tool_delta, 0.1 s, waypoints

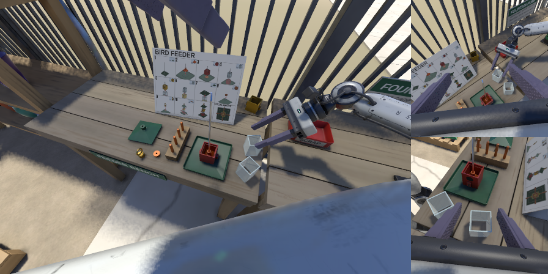R 192 423 317, -71 71 1, 6 4 100, 78. L -34 60 244, 58 61 53, 67 0 -74, 128. Base. Head -12 54. Camera 542, 0 81 59, 100 0 0

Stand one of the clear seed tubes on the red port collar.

R460509485502502492500 L500500500 B500500501 E499499
